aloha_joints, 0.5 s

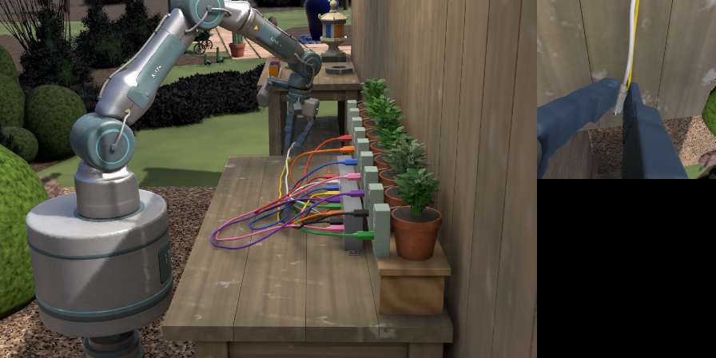R joints -35 38 85 10 63 -39, 499 369 68, -17 7 -98, -92 35 18, 11. Torso joints 106. Base. Camera 425 -1588 610, 0 95 -31, 100 -1 -3
[-0.605, 0.666, 1.484, 0.169, 1.095, -0.687, 0.12, 0.106, 0.000, 0.000, 0.000]

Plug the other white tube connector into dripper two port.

[-0.583, 0.592, 1.468, 0.271, 1.101, -0.183, 0.00, 0.106, 0.000, 0.000, 0.000]
